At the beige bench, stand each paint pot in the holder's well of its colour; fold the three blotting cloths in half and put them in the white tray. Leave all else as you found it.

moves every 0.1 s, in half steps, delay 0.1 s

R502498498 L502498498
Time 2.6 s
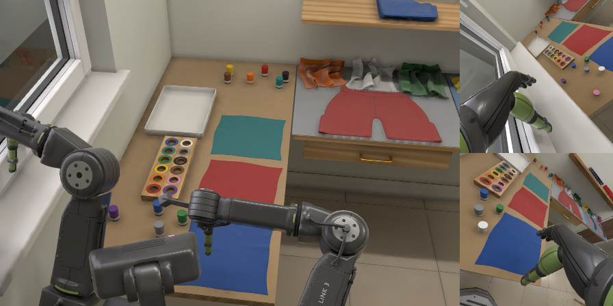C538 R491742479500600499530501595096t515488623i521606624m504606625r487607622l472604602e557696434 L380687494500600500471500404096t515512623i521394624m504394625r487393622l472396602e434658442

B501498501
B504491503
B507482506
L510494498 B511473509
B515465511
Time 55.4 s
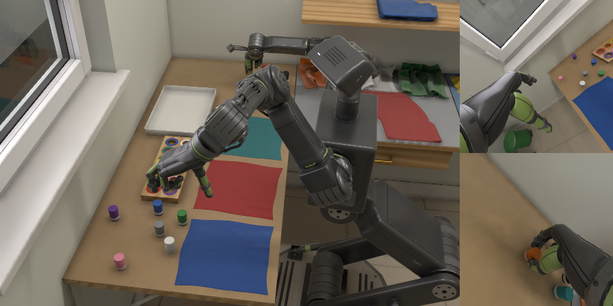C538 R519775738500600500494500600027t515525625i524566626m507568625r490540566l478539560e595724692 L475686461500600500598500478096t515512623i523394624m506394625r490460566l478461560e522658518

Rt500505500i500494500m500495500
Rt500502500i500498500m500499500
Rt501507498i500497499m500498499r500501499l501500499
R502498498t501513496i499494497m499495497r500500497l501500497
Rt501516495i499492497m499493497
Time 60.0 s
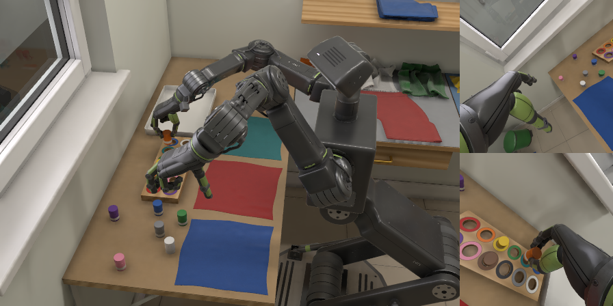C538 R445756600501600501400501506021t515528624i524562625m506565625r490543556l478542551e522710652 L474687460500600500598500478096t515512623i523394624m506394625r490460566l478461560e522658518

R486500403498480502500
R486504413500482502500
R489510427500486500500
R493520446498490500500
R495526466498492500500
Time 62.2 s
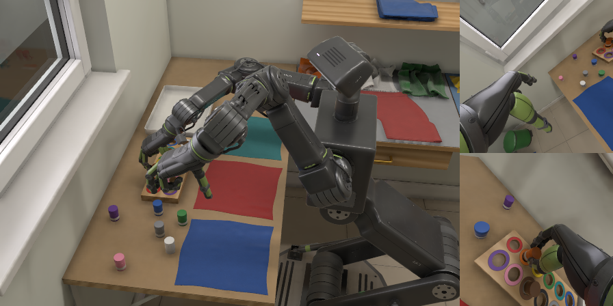C538 R440766574500600500401500487022t516527624i524562625m506565625r490543556l478542551e513716637 L474687460500600501598500478096t515512623i523394624m506394625r490460566l478461560e522658518

R499504504
R501504504
R502506502
R502508502
R502508502
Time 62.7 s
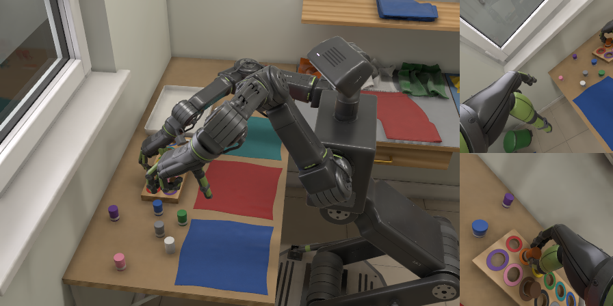C538 R440768575500600501401500488022t516527624i524562625m506565625r490543556l478542551e513717637 L474687460500600501598500478096t515512623i523394624m506394625r490460566l478461560e522658518

R502506502t501515496
R502508500
R502508500
R502508502
R502504502
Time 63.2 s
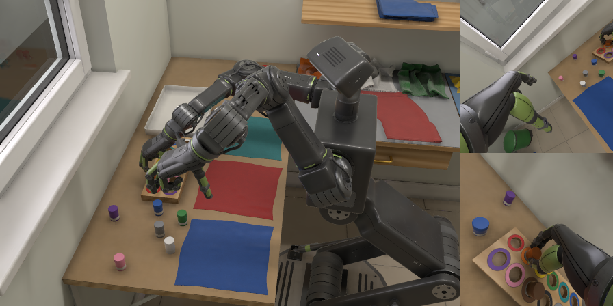C538 R440771574500600500401500487022t516527624i524562625m506565625r490543556l478542551e513718637 L474687460500600501598500478096t515512623i523394624m506394625r490460566l478461560e522658518

R502502502
R500500502
R500500502
R502500502
R502500502
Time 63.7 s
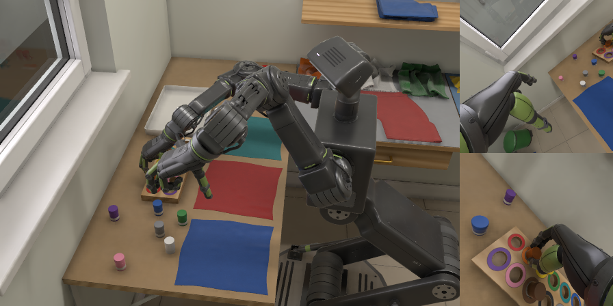C538 R439772575500600500401500488022t516527624i524562625m506565625r490543556l478542551e513719637 L474687460500600501598500478096t515512623i523394624m506394625r490460566l478461560e522658518

R502500502
hold
hold
Rt500511497i498493498m500495498
Rt500504499i499498499m500498499
Rt500499500i500501500m500501500
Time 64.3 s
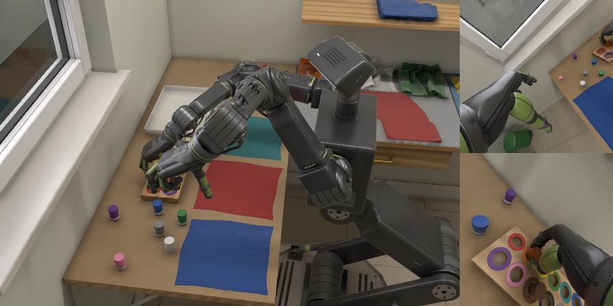C538 R440772575500600500401500488023t515526624i523563625m506565625r490543556l478542551e513719637 L474687460500600501598500478096t515512623i523394624m506394625r490460566l478461560e522658518

Rt501497500i501503500m500503500
Rt501495500i500505500m500505500
Rt500495500i500508500m500506500r500500503l500499504
Rt499498500i500506500m500503500r500499503l500499503
Rr500498507l501498506
Rt500501500r500499503l501499503
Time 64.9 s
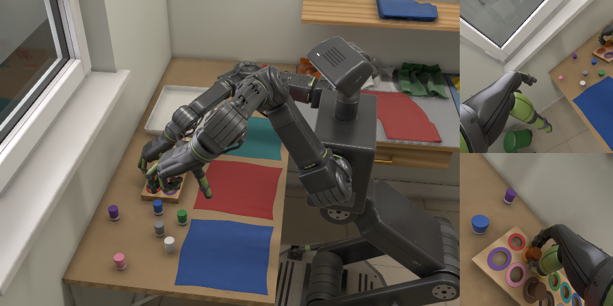C538 R440772575500600500401500488035t515521624i524571625m506572625r490542558l478541553e513719637 L474687460500600501598500478096t515512623i523394624m506394625r490460566l478461560e522658518

Rt500501500r500500502l500500503
Rr500500502l500500502
hold
Rr500500502
R502496502t500496500i500504500m500504500r500500502l501500501
R502490502
R502482502
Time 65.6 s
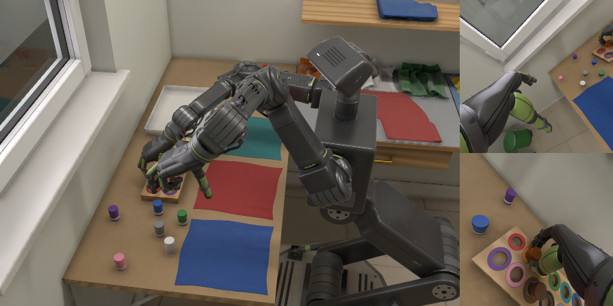C538 R440772575500600500401500487036t515521624i524573625m506572625r490541564l478539559e513719637 L474687460500600501598500478096t515512623i523394624m506394625r490460566l478461560e522658518

R502468502r500499501
R503456504
R509450514500504500500
R516452527500508500500
R528464545498512500500
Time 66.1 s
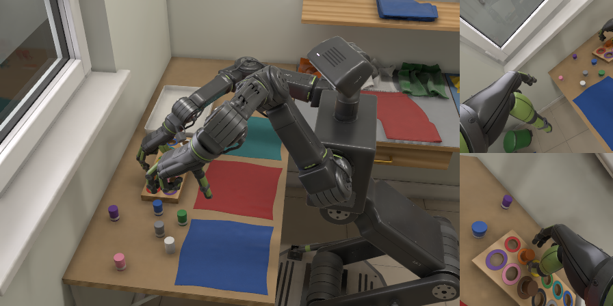C538 R441763577500600501401500489042t515518624i524576625m506575625r490540566l479539559e515713640 L474687460500600501598500478096t515512623i523394624m506394625r490460566l478461560e522658518

R538476564498516500500
R544486577500518500500
R548490584500520500500
R550492586500522498500
R551494588500522498500
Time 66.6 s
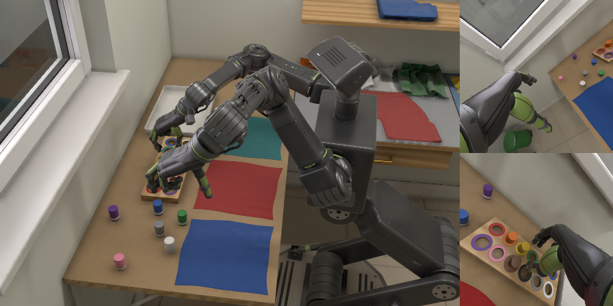C538 R450758592499600500400499503042t515518624i524576625m506575625r490540566l479539559e522710653 L475687460500600501598500478096t515512623i523394624m506394625r490460566l478461560e522658518

R550494586500522500500
R552494583500522500500
R556498582500524498500
R557500580500524498500
R561502577500526498500
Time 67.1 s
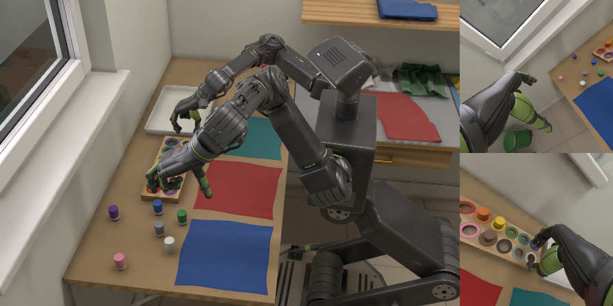C538 R466757617500600499404500527042t515518624i524576625m506575625r490540566l479539559e539710673 L475687460500600501598500478096t515512623i523394624m506394625r490460566l478461560e522658518

R563504577502528500500e560498545
R562504575502528500500
R562502575500528498500
R564504574500526498500
R564504574500526500500
